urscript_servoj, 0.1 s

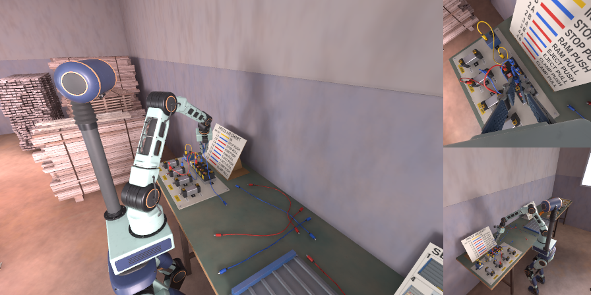R joints -38 27 -3 95 27 39 -54, 486 416 222, 15 43 -89, 94 -33 0, 12. Torso joints 368. Base. Camera -15 -695 818, 45 78 -43, 86 -50 -2
servoj([-0.6569, 0.4729, -0.0490, 1.6560, 0.4752, 0.6748, -0.9393])
rq_move(232)
set_torso([0.368])
set_base([0.000, 0.000, 0.0000])

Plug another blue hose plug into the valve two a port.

servoj([-0.4950, 0.5655, 0.1338, 1.6783, 0.6482, 0.5502, -1.2536])
rq_move(255)
set_base([0.000, 0.000, 0.0001])
